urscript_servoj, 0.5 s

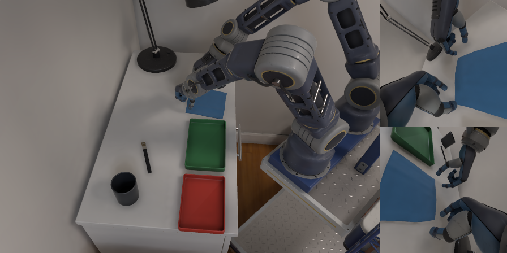R joints -13 31 18 106 52 18 -108, 660 180 45, 25 -2 -97, 13 99 1, 18, tips 13 18 105, 13 60 105, 5 37 63, -8 34 56. L joints -99 -30 -120 129 -34 5 -6, 605 296 37, 0 0 -100, -99 13 -1, 18, tips 12 -18 104, 13 -60 106, 5 -37 62, -8 -34 55. Torso joints 439. Camera 11 782 806, 50 -42 -76, -65 -76 0
servoj([-0.2326, 0.5432, 0.3205, 1.8488, 0.9058, 0.3112, -1.8767]) # right
rq_move(199) # right
set_thumb([0.013, 0.018, 0.105]) # right
set_index([0.013, 0.060, 0.105]) # right
set_middle([0.005, 0.037, 0.063]) # right
set_ring([-0.008, 0.034, 0.056]) # right
servoj([-1.7203, -0.5274, -2.0964, 2.2454, -0.6007, 0.0905, -0.1100]) # left
rq_move(199) # left
set_thumb([0.012, -0.018, 0.104]) # left
set_index([0.013, -0.060, 0.106]) # left
set_middle([0.005, -0.037, 0.062]) # left
set_ring([-0.008, -0.034, 0.055]) # left
set_torso([0.439])

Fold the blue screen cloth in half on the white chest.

servoj([-0.2523, 0.6237, 0.3600, 1.8184, 0.9135, 0.2413, -1.8926]) # right
set_index([0.012, 0.061, 0.105]) # right
servoj([-1.8332, -0.4964, -2.2322, 2.3044, -0.5976, -0.0180, -0.0869]) # left
rq_move(200) # left
set_thumb([0.012, -0.018, 0.105]) # left
set_index([0.012, -0.060, 0.106]) # left
set_ring([-0.008, -0.034, 0.056]) # left
